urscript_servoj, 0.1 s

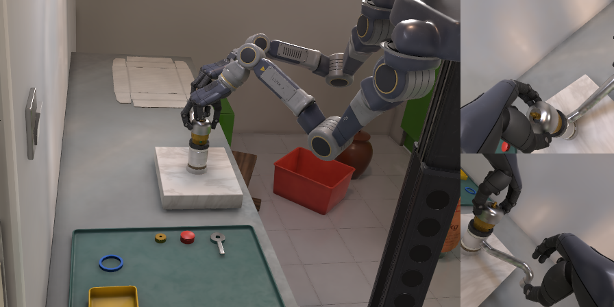R joints 70 46 -78 94 71 -49 -30, 548 -209 200, 27 21 -94, 74 57 34, 46, tips 15 17 124, 24 77 125, 7 77 125, -10 40 66, -21 39 60. L joints -53 41 23 78 -42 -88 39, 534 -38 196, 0 0 -100, -95 -30 0, 51, tips 15 -14 124, 24 -80 125, 6 -79 125, -10 -41 59, -21 -41 53. Torso joints 694. Base. Camera 375 1434 884, 4 -89 -46, -99 -11 11
servoj([1.2140, 0.8083, -1.3618, 1.6412, 1.2447, -0.8591, -0.5214]) # right
rq_move(134) # right
set_thumb([0.015, 0.017, 0.124]) # right
set_index([0.024, 0.077, 0.125]) # right
set_middle([0.007, 0.077, 0.125]) # right
set_ring([-0.010, 0.040, 0.066]) # right
set_little([-0.021, 0.039, 0.060]) # right
servoj([-0.9200, 0.7135, 0.3996, 1.3670, -0.7269, -1.5365, 0.6888]) # left
rq_move(121) # left
set_thumb([0.015, -0.014, 0.124]) # left
set_index([0.024, -0.080, 0.125]) # left
set_middle([0.006, -0.079, 0.125]) # left
set_ring([-0.010, -0.041, 0.059]) # left
set_little([-0.021, -0.041, 0.053]) # left
set_torso([0.694])
set_base([0.000, 0.000, 0.0000])

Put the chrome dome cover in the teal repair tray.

rq_move(133) # right
set_thumb([0.015, 0.016, 0.124]) # right
set_index([0.023, 0.077, 0.125]) # right
set_ring([-0.010, 0.040, 0.067]) # right
servoj([-0.9080, 0.7808, 0.3814, 1.4029, -0.7436, -1.6191, 0.6307]) # left
rq_move(160) # left
set_thumb([0.016, -0.034, 0.121]) # left
set_index([0.023, -0.069, 0.124]) # left
set_middle([0.006, -0.070, 0.123]) # left
set_ring([-0.010, -0.042, 0.057]) # left
set_little([-0.021, -0.042, 0.051]) # left
